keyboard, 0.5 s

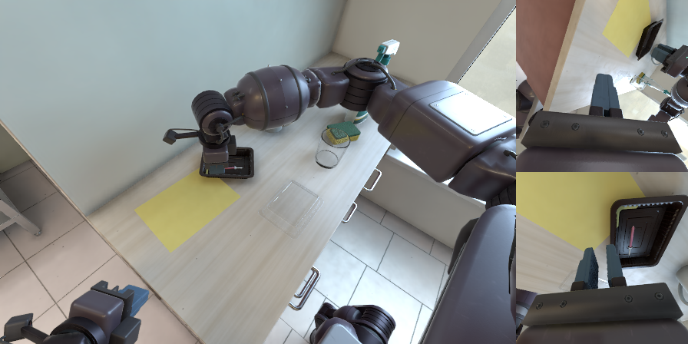R -65 487 422, 0 100 7, -16 -7 98, 16. L -164 456 105, 18 71 69, 18 -71 68, 0. Camera 1441, 6 76 64, 100 -8 0

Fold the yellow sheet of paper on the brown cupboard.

R> a16 f10 s2 e6 x3
